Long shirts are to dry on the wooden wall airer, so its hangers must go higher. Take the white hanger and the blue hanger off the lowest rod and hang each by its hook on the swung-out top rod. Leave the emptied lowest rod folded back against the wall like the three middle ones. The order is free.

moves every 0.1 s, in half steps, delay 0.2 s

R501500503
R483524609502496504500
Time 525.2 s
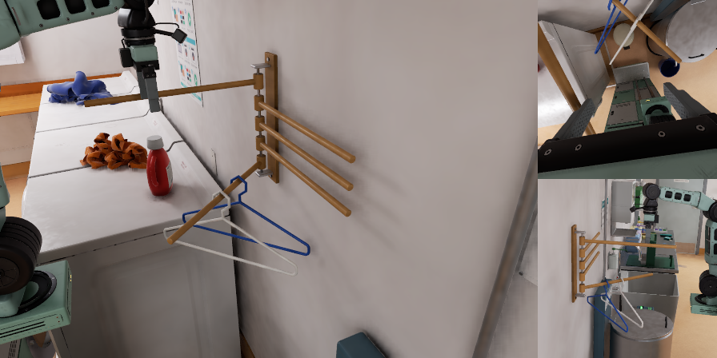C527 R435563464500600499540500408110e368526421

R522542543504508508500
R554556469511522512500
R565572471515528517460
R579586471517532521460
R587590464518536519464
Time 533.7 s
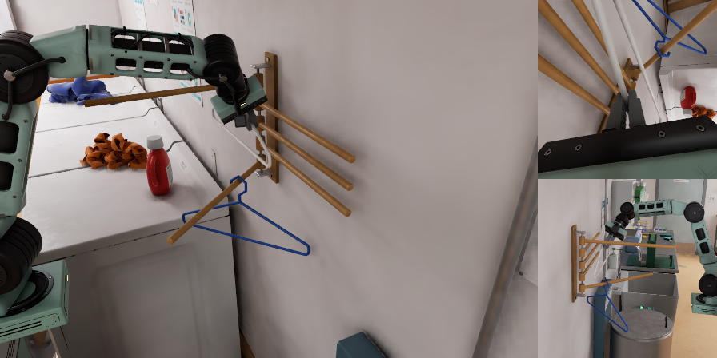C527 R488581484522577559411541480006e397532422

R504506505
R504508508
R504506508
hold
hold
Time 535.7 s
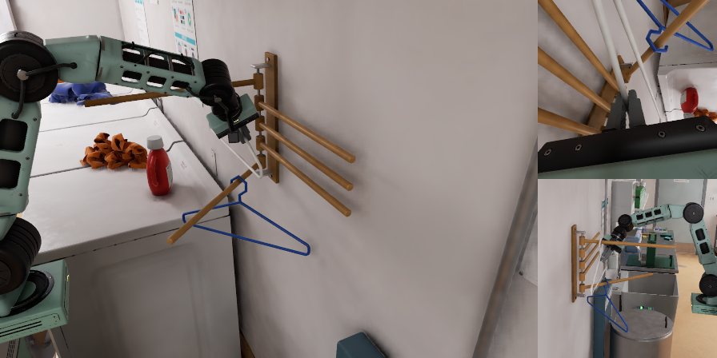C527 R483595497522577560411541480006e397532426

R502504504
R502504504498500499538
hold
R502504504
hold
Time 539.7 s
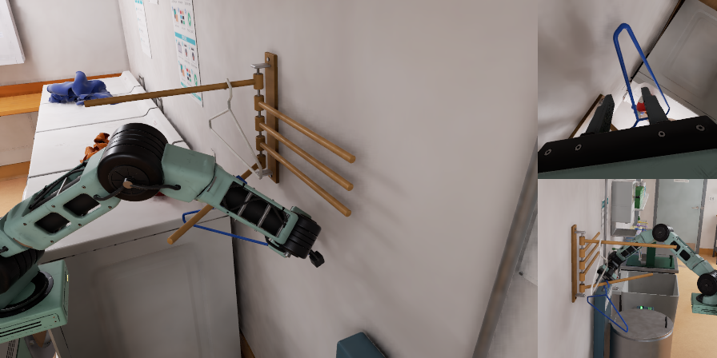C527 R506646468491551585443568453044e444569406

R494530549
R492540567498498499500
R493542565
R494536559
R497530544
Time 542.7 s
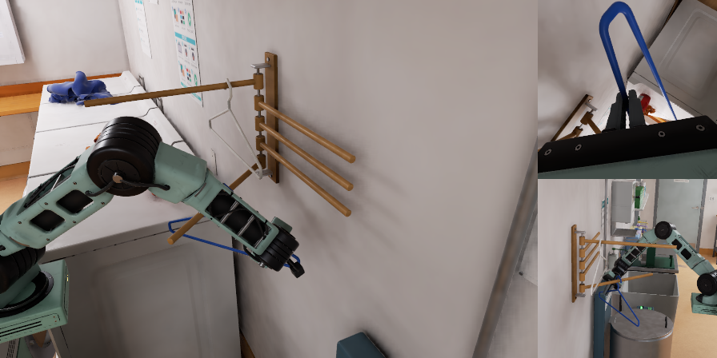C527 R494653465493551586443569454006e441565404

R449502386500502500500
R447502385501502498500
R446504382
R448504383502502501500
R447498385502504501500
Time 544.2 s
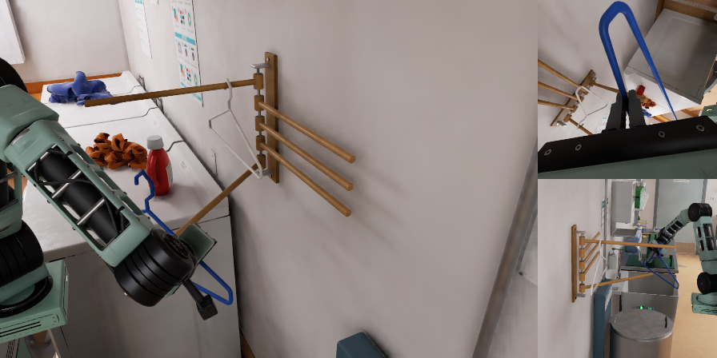C527 R463612403506557582433563461006e399536390

R526426604501530498500
R531446619503532495500
R532460628504532493500
R532466628504532493500
R529472630503530495500
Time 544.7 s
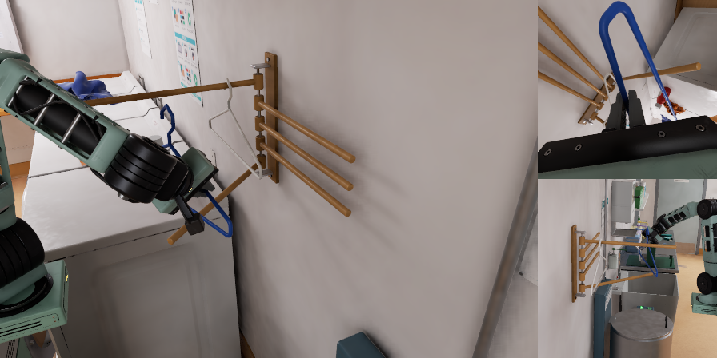C527 R468590426526556578426564479006e382528407

R524478629505526496500
R517484629504520498500
R511492628502514497500
R504498606
R500502575
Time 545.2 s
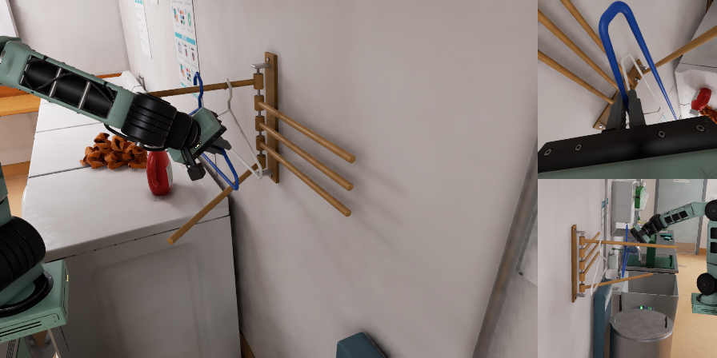C527 R474583459545553572426567498006e369526418

R501504542500500500500
hold
hold
R502502504
hold
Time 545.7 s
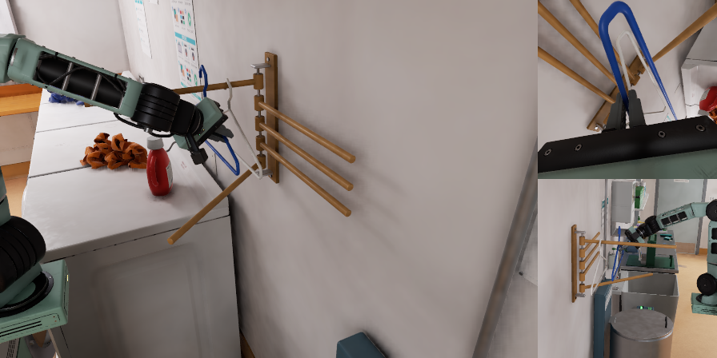C527 R474583472547552571426568499006e369526419

R498504513
R490506529500502500500
R485512540
R485524540
R485536540
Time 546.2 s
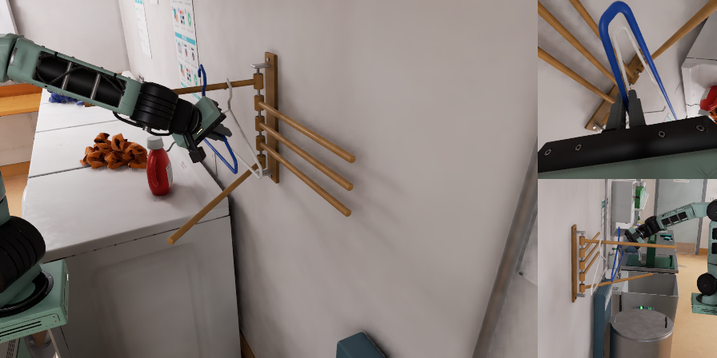C527 R473583475548552571426568500006e368526419

R486538539
R488540533
R494538523
R498534513
R500526507
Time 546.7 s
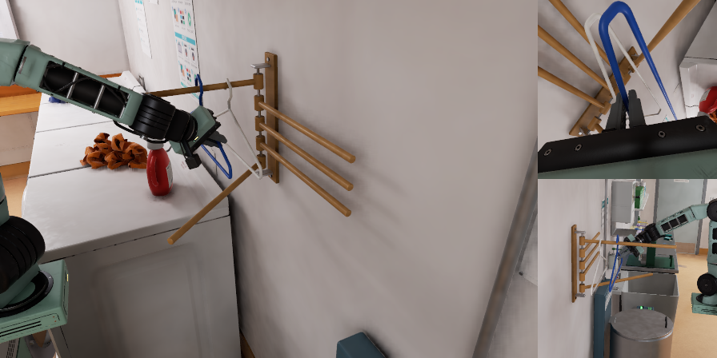C527 R469592484548552571426568500006e369526420

R501518503
hold
hold
hold
hold
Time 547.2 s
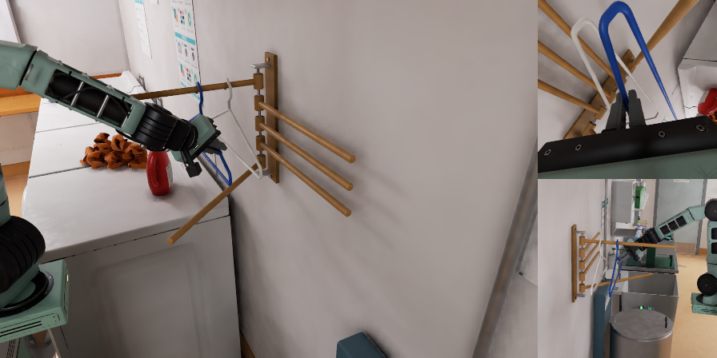C527 R469596484548552571426568500006e371526420

R503504502500500500538
hold
R502504504
hold
hold
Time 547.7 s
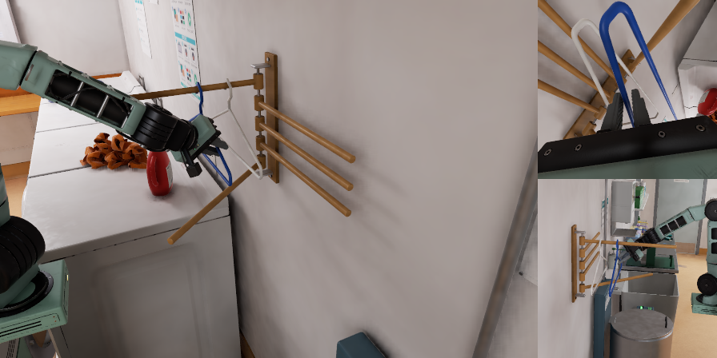C527 R469596484548552571426568500031e371526420

hold
R500500500
R488488485
R474478463497498501460
R457486445483486501460
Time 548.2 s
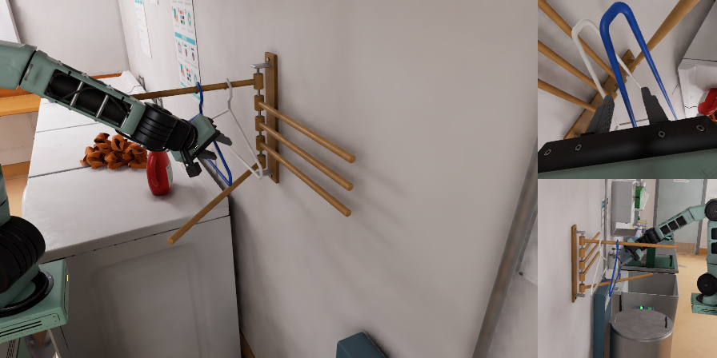C527 R468596484548552571426568500044e371526420

R449504437467472499460
R449522439456462502500
R454534450453460502500
R458540451452458504500
R458540451451458501500e488502511
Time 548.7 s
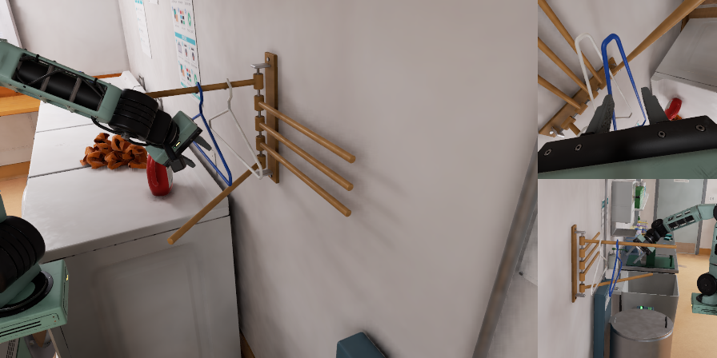C527 R456595469534568565430564470044e359526421

R460542449451458501471
R461542450453460502500
R465548452455462503500
R468558454458464501500
R472576462463468502500
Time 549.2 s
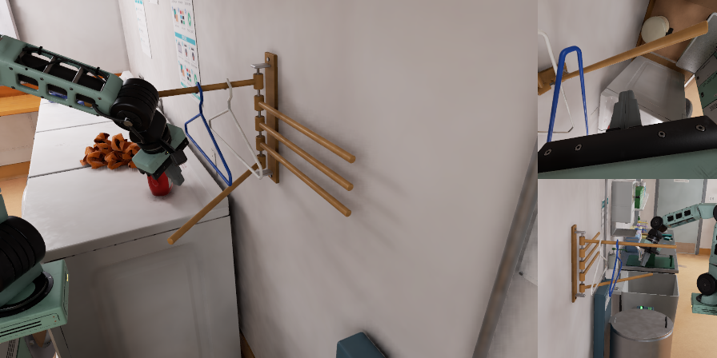C527 R445605455514591539449540424000e359526422

R480586469471476500500
R504580476483486501500
R532560481
R559538477504502498500
R578518470513506494500
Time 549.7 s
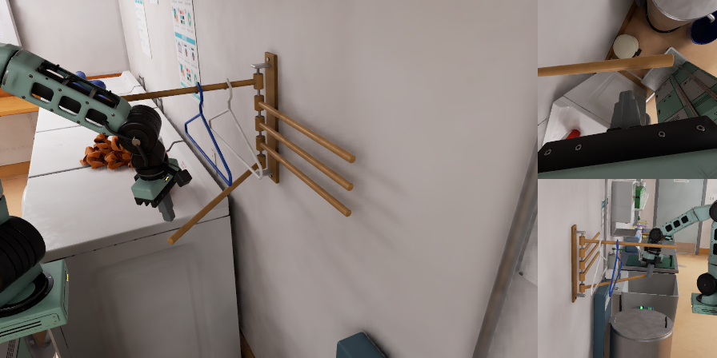C527 R441623445507598518467519408000e364526421

R597510464522510493500
R616510460528514487500
R629508461532516485500
R634504469533516483500
R636500483531516482500
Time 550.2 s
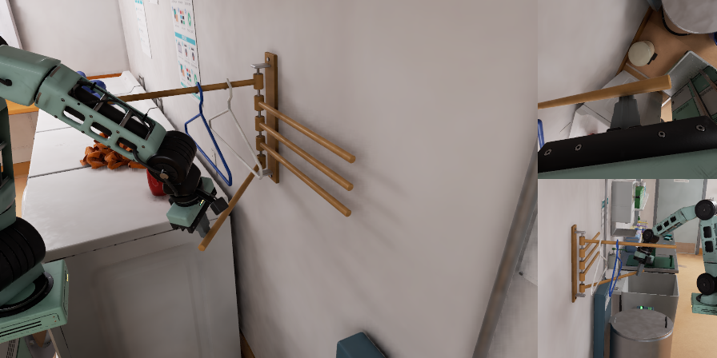C527 R465628435515593534462537415000e384528413

R639498494532516481500
R640496502532518481500
R640492510532518478500
R636492524529516478500
R624494530528514480500
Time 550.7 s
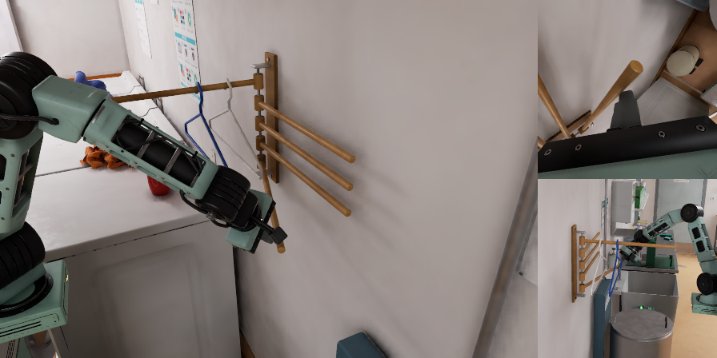C527 R501627431535576555459565436000e407537399

R597494531523512484500
R568496524516510487500
R535498516
R513502509
hold
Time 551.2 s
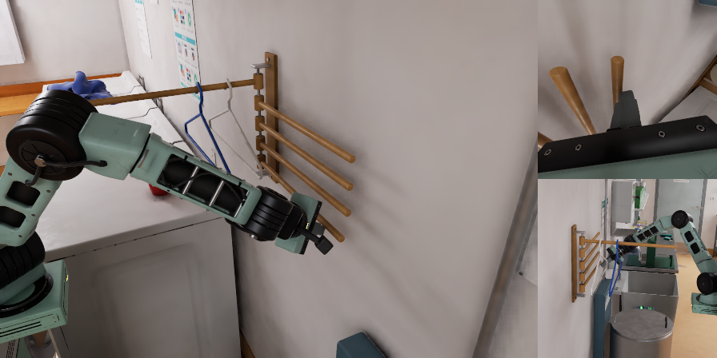C527 R526626436550559563463581454000e423550391

R502502504
hold
hold
R482502498
R460500485
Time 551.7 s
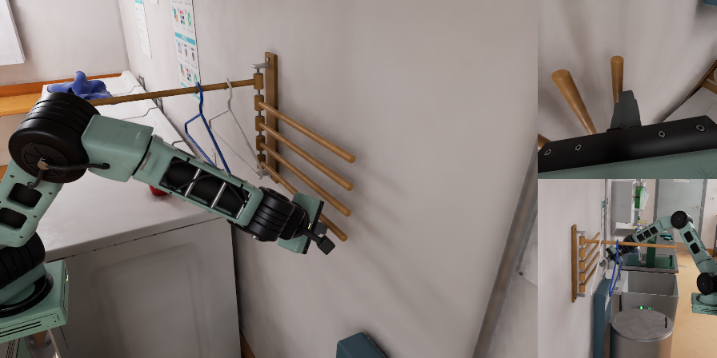C527 R526626436551558564464581455000e424551390

R434494473
R418490464
R411482464
R415478465500500500540
R434482473500498500540
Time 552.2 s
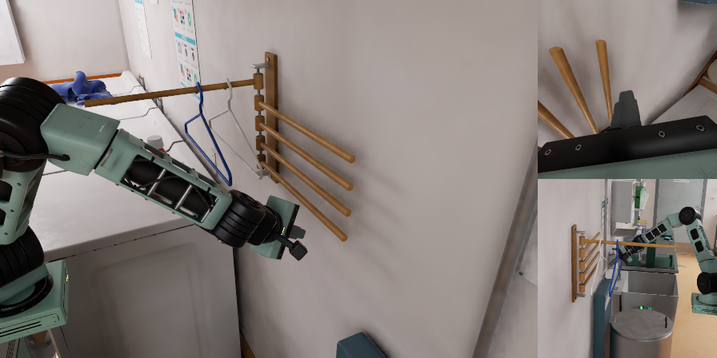C527 R511623429551558563464582455000e414545387

R455488482500498500540
R478496493501500503540
R494500501501500503535
hold
hold
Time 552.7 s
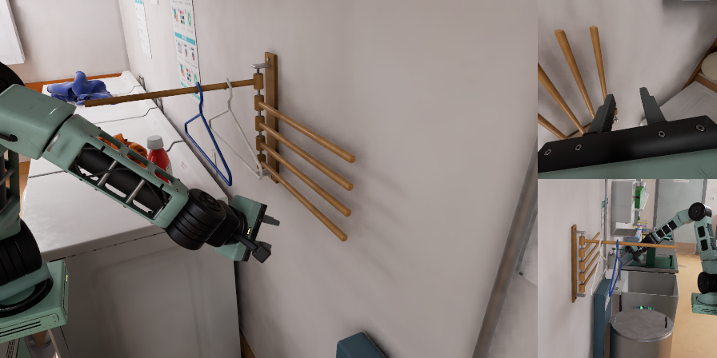C527 R498619424551558563464582455055e400537388

hold
hold
hold
hold
hold
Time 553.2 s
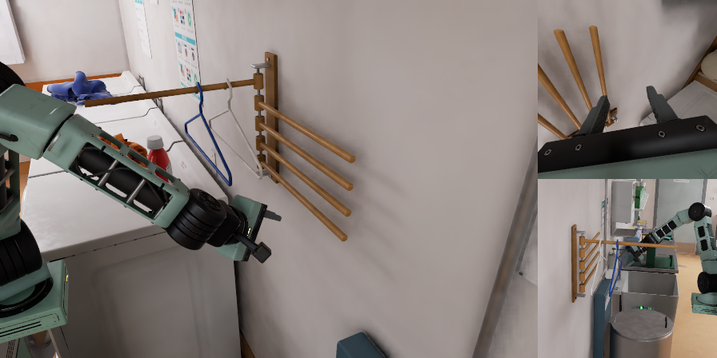C527 R498619424551558564464582455060e400537388

hold
hold
hold
hold
hold
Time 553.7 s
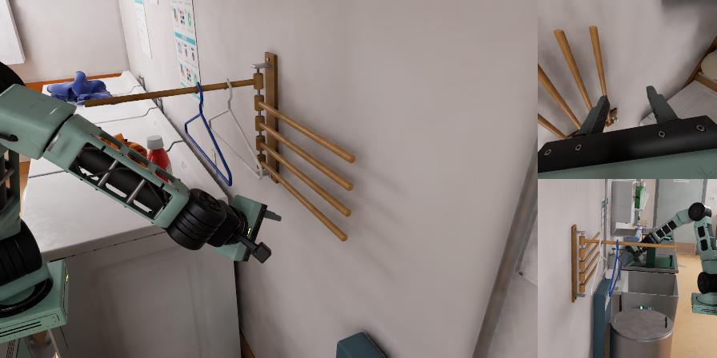C527 R498619424551558564464582455060e400537388

hold
R501502503
hold
hold
hold
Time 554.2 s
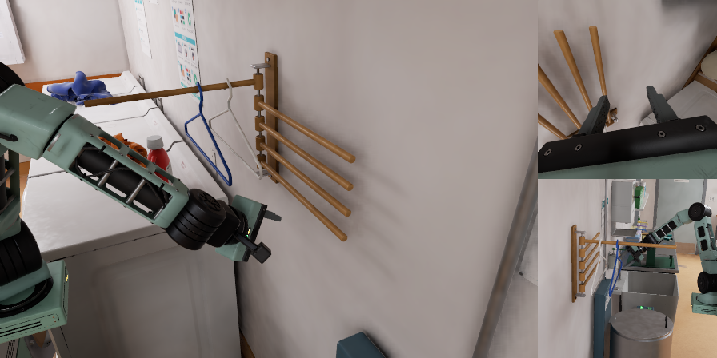C527 R498619424551558564464582455060e400537388

R502504504
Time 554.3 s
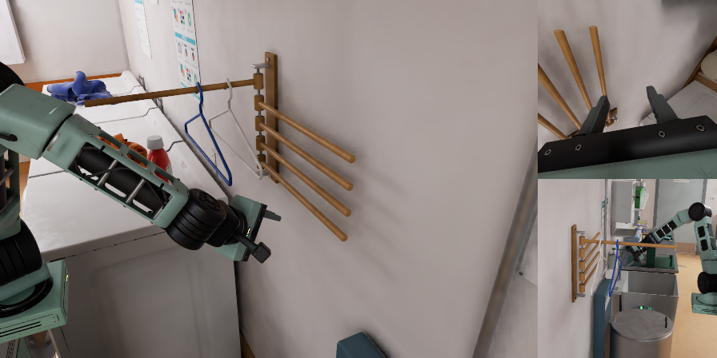C527 R498619424551558564464582455060e400537388

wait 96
R502502504
hold
R501502503
hold
R502504504
hold
hold
R502502504
hold
hold
hold
hold
hold
hold
hold
hold
hold
hold
hold
hold
hold
hold
hold
hold
hold
hold
R502504504
hold
hold
hold
R502502504
done
